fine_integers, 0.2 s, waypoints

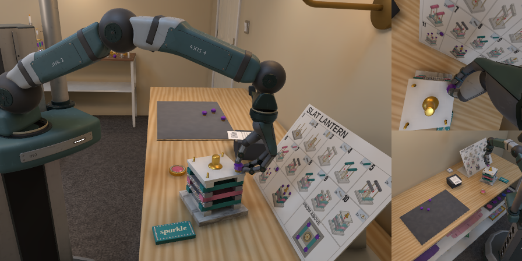R 578 320 158, -52 -30 -80, 70 39 -60, 11, tips 15 35 124, 21 61 126, 4 61 125. Base. Camera 918 -320 545, -57 72 -39, 77 63 5
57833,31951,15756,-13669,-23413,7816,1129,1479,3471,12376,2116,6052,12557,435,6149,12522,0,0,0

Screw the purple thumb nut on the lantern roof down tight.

57878,31640,15440,-16545,-20778,6940,0,1675,3974,12276,2070,5646,12443,449,5911,12446,2,0,1
